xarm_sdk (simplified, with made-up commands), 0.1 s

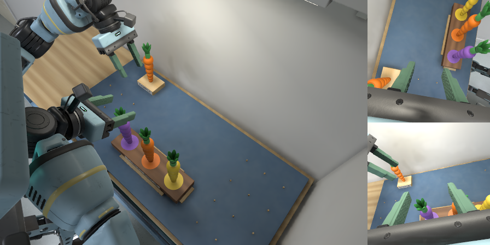R 487 46 283, 79 33 -51, 38 -92 0, 70. L 572 202 244, 16 -44 -88, -93 -36 1, 52. Base. Camera 449 -342 774, 27 47 -84, 88 -47 3
right.set_servo_cartesian([487.1, 45.9, 283.4, -180.0, -59.0, 22.5])
right.set_gripper_position(544)
left.set_servo_cartesian([572.3, 201.9, 244.0, 179.3, -28.0, -68.7])
left.set_gripper_position(400)
base.move(0.0, 0.0, 0.0)

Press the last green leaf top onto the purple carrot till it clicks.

right.set_servo_cartesian([496.0, 7.8, 298.6, -179.5, -60.5, 26.4])
left.set_servo_cartesian([572.4, 201.3, 244.1, 179.3, -28.0, -68.7])
base.move(0.0, -0.2, 0.0)
